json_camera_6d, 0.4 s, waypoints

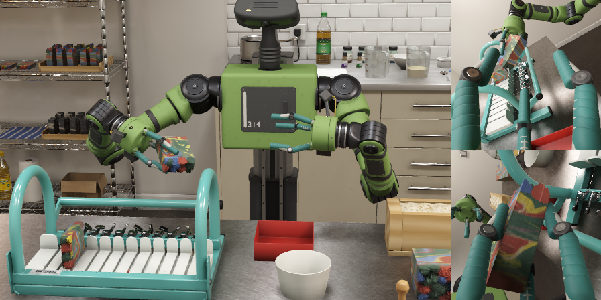R -128 25 1791, 79 49 -38, -61 72 -33, 45. L 123 -50 1813, -97 -9 23, 25 -26 93, 69. Camera 777, -2 -96 -29
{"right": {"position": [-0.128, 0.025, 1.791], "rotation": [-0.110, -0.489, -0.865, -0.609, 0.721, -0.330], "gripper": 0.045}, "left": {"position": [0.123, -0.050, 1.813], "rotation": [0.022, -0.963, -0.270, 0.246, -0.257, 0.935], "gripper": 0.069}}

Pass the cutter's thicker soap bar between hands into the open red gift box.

{"right": {"position": [-0.051, -0.025, 1.843], "rotation": [-0.318, -0.253, -0.914, -0.277, 0.947, -0.166], "gripper": 0.031}, "left": {"position": [0.049, -0.045, 1.841], "rotation": [0.056, -0.943, -0.328, 0.401, -0.279, 0.873], "gripper": 0.061}}
